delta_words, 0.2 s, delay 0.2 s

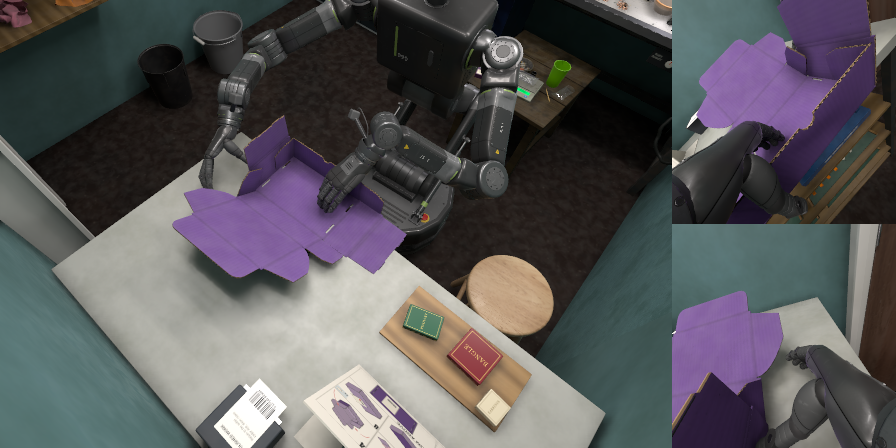R -244 898 654, 44 62 -66, -85 5 -52, 96, tips 17 -21 118, 21 111 122, 4 112 122, -13 112 119, -27 105 102. L 30 931 638, -4 100 -4, 84 6 54, 90, tips 16 4 124, 21 -101 125, 4 -101 125, -13 -102 122, -28 -101 104. Base. Camera 1804, 2 86 51, 100 -2 0

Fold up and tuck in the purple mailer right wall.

R left 8 down 3 near 12 ccw 1 tipright 1t502493494i500509493m500509494r501509494l500510492 L right 3 down 16 away 3 tipaway 2 tipright 2 close 15t500500500i500499500m501514502r500500500l500500500 B500500500
